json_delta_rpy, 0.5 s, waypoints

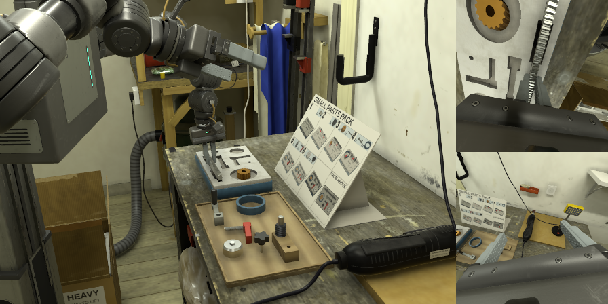R 515 -237 534, 82 37 -43, 53 -78 34, 110. L 376 439 75, 7 0 -100, -95 -30 -7, 12. Camera 549 -1079 722, -7 92 -38, 100 6 -4

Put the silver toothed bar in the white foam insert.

{"right": {"position": {"x": -0.2, "y": -0.4, "z": 0.0}}, "left": {"position": {"x": -0.1, "y": 0.5, "z": -7.2}, "rotation": {"roll": 0.0, "pitch": 3.0, "yaw": 0.0}, "grip": 0.00}}
